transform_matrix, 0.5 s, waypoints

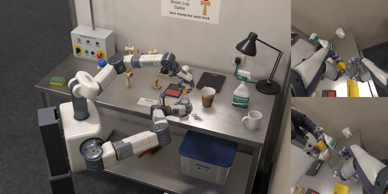R 681 191 115, 64 72 -29, 75 -66 0, 53, tips 16 13 124, 22 80 125, 5 81 125, -12 81 122, -27 76 109. L 681 193 215, 0 1 -100, -93 37 0, 24, tips 16 -27 124, 24 -66 125, 7 -66 124, -10 -43 56, -22 -42 51. Base. Camera -39 -1493 1504, 22 78 -59, 96 -28 -2
right matrix: 0.192 0.748 0.635 0.681 0.217 -0.664 0.716 0.191 0.957 0.001 -0.290 0.115; gripper: 0.053; thumb: 0.016 0.013 0.124; index: 0.022 0.080 0.125; middle: 0.005 0.081 0.125; ring: -0.012 0.081 0.122; little: -0.027 0.076 0.109
left matrix: -0.365 -0.931 0.003 0.681 -0.931 0.365 0.012 0.193 -0.013 0.001 -1.000 0.215; gripper: 0.024; thumb: 0.016 -0.027 0.124; index: 0.024 -0.066 0.125; middle: 0.007 -0.066 0.124; ring: -0.010 -0.043 0.056; little: -0.022 -0.042 0.051
base: 0.000 0.000 0.000

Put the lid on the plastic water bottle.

right matrix: 0.198 0.748 0.633 0.682 0.217 -0.663 0.716 0.192 0.956 -0.004 -0.294 0.112; gripper: 0.038; thumb: 0.016 0.052 0.113; index: 0.020 0.058 0.121; middle: 0.005 0.068 0.122; ring: -0.012 0.076 0.121
left matrix: -0.961 -0.275 0.004 0.682 -0.275 0.961 0.001 0.195 -0.004 0.000 -1.000 0.212; gripper: 0.008; thumb: 0.017 -0.044 0.119; index: 0.023 -0.056 0.123; middle: 0.007 -0.059 0.122; ring: -0.011 -0.043 0.056; little: -0.021 -0.042 0.051
